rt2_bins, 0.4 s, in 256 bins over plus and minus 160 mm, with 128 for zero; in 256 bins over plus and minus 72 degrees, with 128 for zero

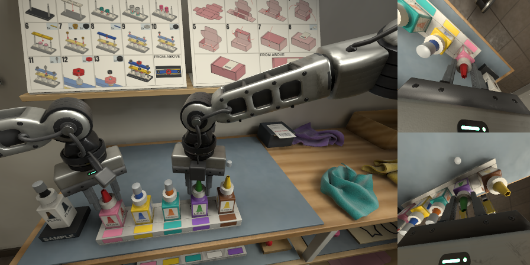R 397 -47 120, -1 1 -100, -21 -98 -1, 33. L 395 169 121, 0 0 -100, -46 89 0, 32. Base. Camera 129 -11 452, 84 -11 -53, -13 -99 0

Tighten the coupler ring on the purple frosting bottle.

0 128 128 127 128 128 38 196 128 128 127 128 128 37 193 128 128 128
